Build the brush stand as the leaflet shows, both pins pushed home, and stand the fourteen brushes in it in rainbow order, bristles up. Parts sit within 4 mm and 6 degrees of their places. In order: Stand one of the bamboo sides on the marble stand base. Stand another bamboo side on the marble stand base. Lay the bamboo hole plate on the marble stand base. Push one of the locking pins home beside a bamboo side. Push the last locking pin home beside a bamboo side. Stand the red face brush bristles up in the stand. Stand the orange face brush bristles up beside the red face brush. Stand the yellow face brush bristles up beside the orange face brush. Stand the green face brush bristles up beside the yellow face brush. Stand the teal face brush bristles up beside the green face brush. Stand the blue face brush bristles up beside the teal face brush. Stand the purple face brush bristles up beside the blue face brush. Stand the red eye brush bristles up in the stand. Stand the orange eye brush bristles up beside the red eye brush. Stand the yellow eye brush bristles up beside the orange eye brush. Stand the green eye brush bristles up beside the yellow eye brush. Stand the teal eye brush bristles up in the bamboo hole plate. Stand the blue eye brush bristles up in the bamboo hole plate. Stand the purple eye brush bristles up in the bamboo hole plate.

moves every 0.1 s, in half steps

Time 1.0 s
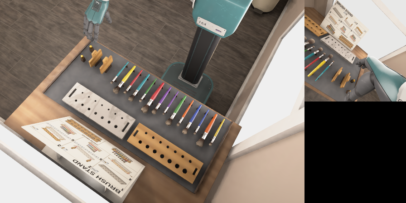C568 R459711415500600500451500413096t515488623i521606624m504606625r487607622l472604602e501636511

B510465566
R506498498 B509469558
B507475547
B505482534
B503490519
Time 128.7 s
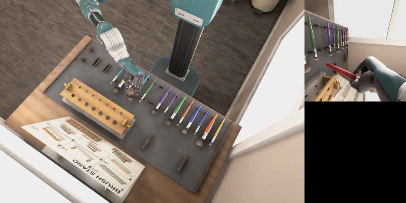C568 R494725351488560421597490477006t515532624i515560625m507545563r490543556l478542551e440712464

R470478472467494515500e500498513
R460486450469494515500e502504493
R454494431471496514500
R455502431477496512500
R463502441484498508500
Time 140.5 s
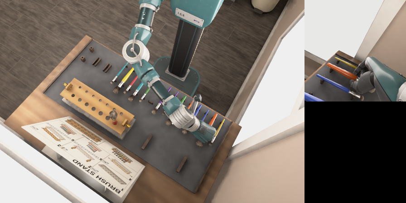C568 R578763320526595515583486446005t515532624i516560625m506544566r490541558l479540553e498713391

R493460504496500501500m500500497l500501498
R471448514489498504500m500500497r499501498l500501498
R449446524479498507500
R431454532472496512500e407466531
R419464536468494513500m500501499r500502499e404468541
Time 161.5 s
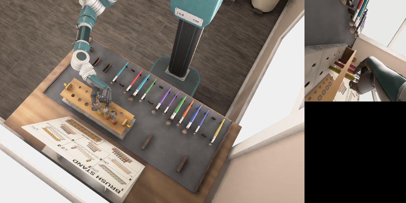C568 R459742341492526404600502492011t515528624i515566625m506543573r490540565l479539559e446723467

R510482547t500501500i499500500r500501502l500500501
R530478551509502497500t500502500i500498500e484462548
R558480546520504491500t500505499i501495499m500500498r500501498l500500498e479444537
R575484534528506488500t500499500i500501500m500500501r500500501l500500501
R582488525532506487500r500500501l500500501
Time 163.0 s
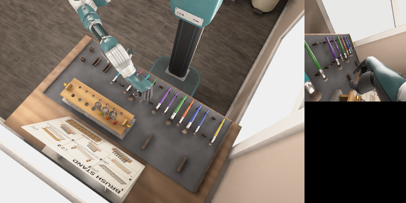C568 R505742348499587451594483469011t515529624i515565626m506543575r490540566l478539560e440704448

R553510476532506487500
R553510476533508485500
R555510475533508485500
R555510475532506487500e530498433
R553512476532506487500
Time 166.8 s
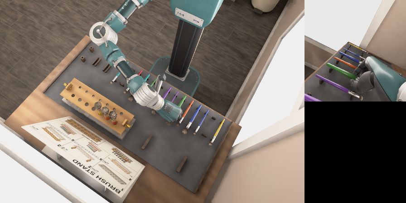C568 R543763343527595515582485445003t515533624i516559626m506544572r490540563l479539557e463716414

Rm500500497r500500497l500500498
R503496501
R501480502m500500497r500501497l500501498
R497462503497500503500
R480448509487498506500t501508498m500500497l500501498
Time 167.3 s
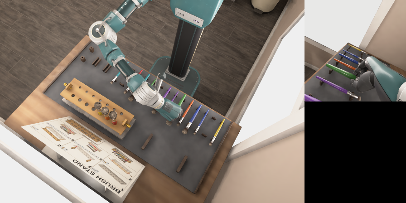C568 R542759343526595514583485446003t515533624i516559626m506544567r490541559l479540553e462714414

R458444519480496509500e456462532
R441452524472496512500m500501498r499501499l500501499
R433462527467496513500
R431468526465494514500
R431468526465494514500
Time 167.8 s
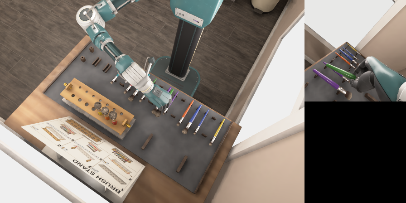C568 R526747348516598488586480453004t515533624i516559626m506545565r490542557l478541552e449706428

R431470527465494516500
R431470527465496516500
R431472526467496513500e469484582
R431470526467494513500e473480583
R431470526465494514500
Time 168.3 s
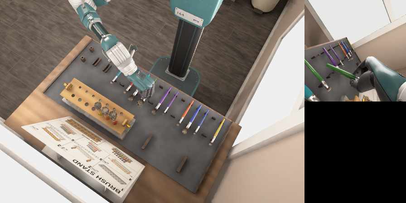C568 R506739354504590457591479464004t515533624i516559626m506545565r490542557l478541552e439702450

R431472526465494514500
R431472526465494516500
R431472526465494516500
R431472526465494514500
R431472526465494514500
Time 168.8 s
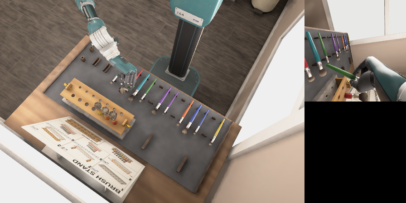C568 R485730360496571430595482475004t515533624i516559626m506545565r490542557l478541552e437699473

R430472524465494514500
R431472521465494514500
R430474511465494514500
R430478498465494514500
R430488469467494513500e504528492
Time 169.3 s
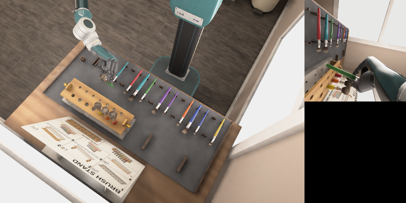C568 R467723363492547412598487484004t515533624i516559626m506545565r490542557l478541552e440699488

R436496441468496513500e504552461
R447500431474496511500e509570444
R459502440482498508500e514572442
R473502456489500506500e512550454
R482500470493500504500
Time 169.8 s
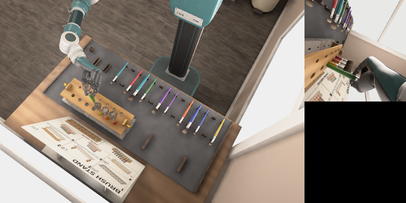C568 R451723348492525404599493490004t515533624i516559626m506545565r490542557l478541552e442714475

R489498480
R496500487
hold
R502498499
hold
hold
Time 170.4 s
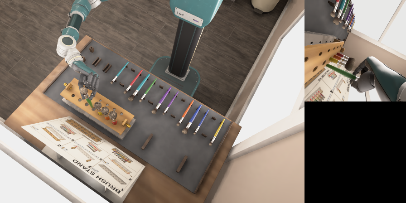C568 R449723345492523403599495490004t515533624i516559626m506545565r490542557l478541552e442716471

hold
R504504501
R506508500497500499500
R506510500e511524496
R504510499e511524496
R502512499t502507498i501492497
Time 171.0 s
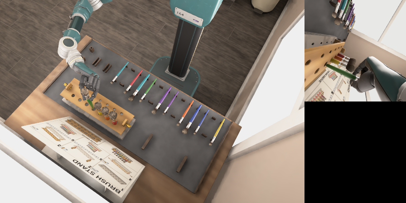C568 R449725344492522403599494490004t515533624i516559626m506545565r490542557l478541552e444719471

R504510501
R504506501
hold
hold
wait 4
R503494501
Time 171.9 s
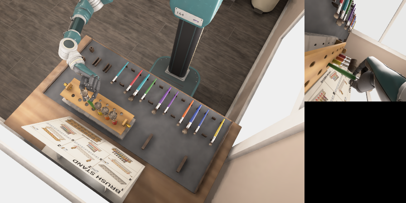C568 R450726344492522403599494490004t516532624i516558625m506545565r490542557l478541552e444720471

R503490501
R503486501
R503488501
R503490501
R503492501
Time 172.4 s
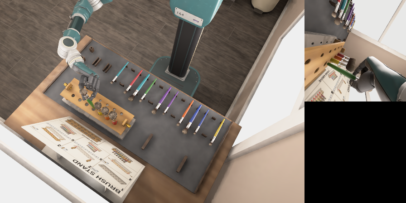C568 R449724344492522403599494490004t516532624i516558625m506545565r490542557l478541552e444719471

hold
hold
Rt500508498i501494498
hold
hold
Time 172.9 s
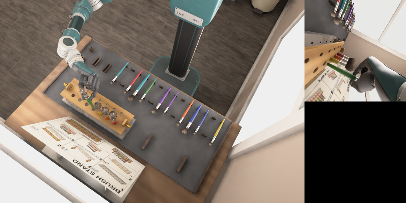C568 R449723344492522403599494490004t516532624i516558625m506545565r490542557l478541552e444719471

R507502502498502507500
R510506503496502514500
R507508502498500511500
R504510501
R504512499
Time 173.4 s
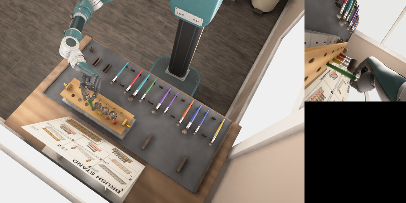C568 R450725345490520403599500490004t516532624i516559625m506545565r490542557l478541552e444720472

R504512499
R503508501
hold
hold
hold
R502506499499500498500
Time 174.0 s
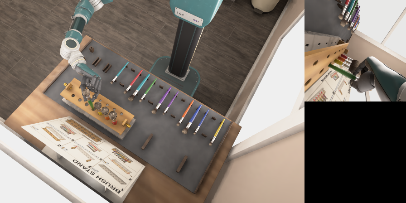C568 R450727345490520403599500490004t516532624i516559625m506545565r490542557l478541552e444721472

R501514497499500496500
R505528496502500499500
R507538496503500503500
R508540497504500507500e503506497
R508534497504500507500e501502497
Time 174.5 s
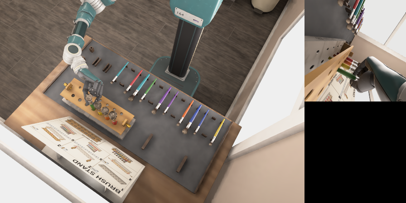C568 R451737344490522403599502490004t516532624i516559625m506545565r490542557l478541552e446724471

R504524499e502504499
R504518501
R503514501
R503512501
R503508501
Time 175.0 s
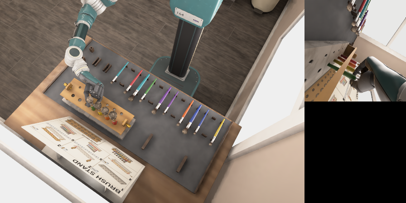C568 R451741344490523403599503490004t516532624i516559625m506545565r490542557l478541552e447725470

hold
hold
R504504499
R504508499t500506499i501495499
R504510499t500502500i500498500
R503506501t500499500i500501500
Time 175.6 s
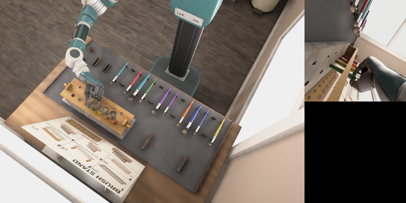C568 R451743343490523403599503490005t515532625i516559626m506545565r490542557l478541552e447726470

R503504501t500499500
Rt500498499i500502499
Rt500498500i499503500
Rt500497500i499503500
R503498503t500498500i499503500m500499503r500500502l500499502
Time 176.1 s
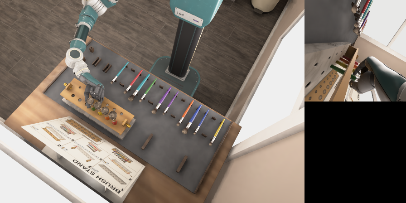C568 R451744343490523403599503490009t515529625i515562625m506545565r490542557l478541552e448727470

R504496511i500503500m500498504l500499504
R506494523i500502500m500500503r500499506
R509488539t500501500m500500502l500500503e502498537
R511480551502502499500m500500502r500500503e502492550
R526478557511502496500m500500502r500500502l500500502e491470556
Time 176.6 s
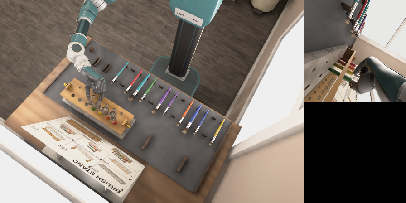C568 R452741351489524403599503490011t515529624i515565625m506544569r490541563l478540557e448725478

R541478554522504490500m500500502r500500502e481446551
R552482548530506488500m500500502l501500501e478436541
R554486541532506487500m500500502r500499501e480436528
R551490533533506485500m500500502r500499501l501499501
R549492528535506484500m500500502
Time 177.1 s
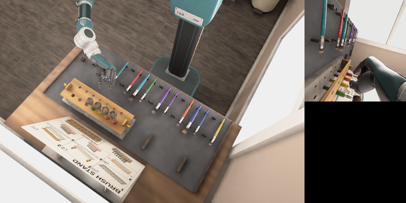C568 R463738363488546412599496485010t515529624i515565625m506543572r490540566l478540558e442710488

R545496521535506484500m500500502
R538500512533506485500
R531504504533506487500
R529506499533506487500
R528508495533506487500
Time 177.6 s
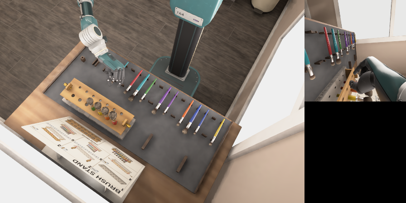C568 R474739367493574433596488476010t515529624i515565625m506543574r490540566l479539559e440706482

R527510493533508485500
R525510494533508485500
R525510494533506487500
R525508494533506487500
R527510493533506485500e499502454
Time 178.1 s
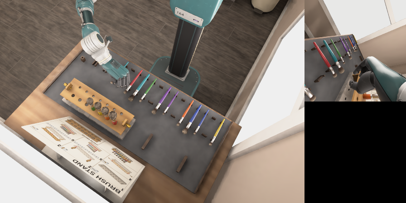C568 R480743366500590456593484467010t515529624i515565625m506543574r490540566l479539559e440709469

R525510494533506485500
R525510494533508487500
R525512494533508487500
R527512493531506485500
R527512493531506485500
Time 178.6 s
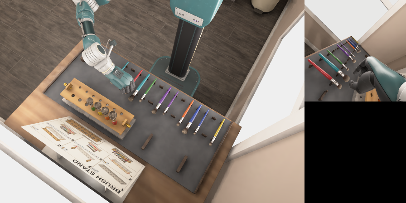C568 R487746365512598486588483456010t515529624i515565625m506543574r490540566l479539559e441711457

R525512492532506487500
R523512494532506487500
R522514497526504489500
R518524502518504492500
R518534509511502494500
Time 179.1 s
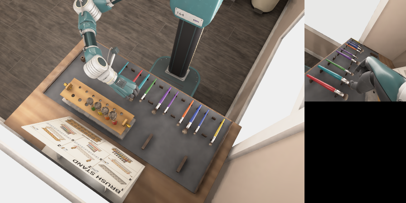C568 R494751365524596512583486447010t515529624i515565625m506543574r490540566l479539559e444713448

R512530511506502498500
R509518508
R505508503
hold
hold
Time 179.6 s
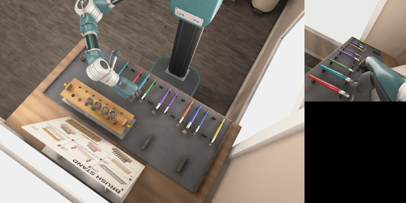C568 R495756366525596514583486446010t515529624i515565625m506543574r490540566l479539559e444715448

hold
hold
R509506514
R517516526499500498500
R520526529
R517528526e498506520
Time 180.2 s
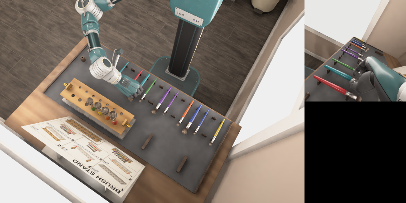C568 R498759370526595514583485446010t515529624i515565625m506543574r490540566l479539559e444717452

R511524515e499502511
R506516504
R503510501
R503504501
hold
Rt500503500i500498500
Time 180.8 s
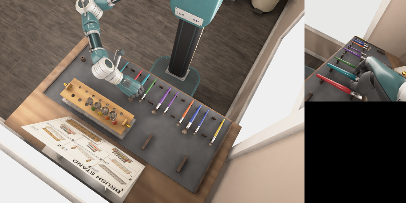C568 R499763372526595514583485446010t515529624i515565625m506543574r490540566l479539559e444718454

Rt500505500i500496500
Rt500505500i500496500
Rt500505500i500496500
Rt500502500i501496500
Rt500499500i501495500
